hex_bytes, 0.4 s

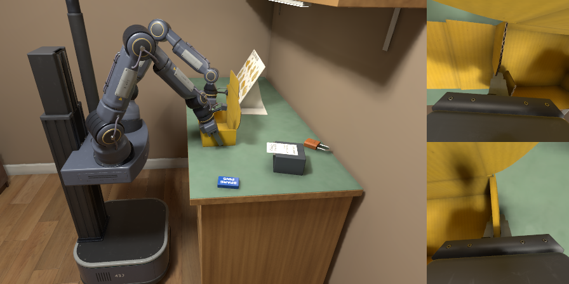R 38 604 1060, 45 89 6, 12 0 -99, 9. L -16 601 1267, -7 98 -17, 12 -16 -98, 0. Base. Camera 626, 1 50 87, 100 -2 0

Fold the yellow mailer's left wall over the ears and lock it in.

7FD8007FB800800800EF183645E72285293B823FFD800800800
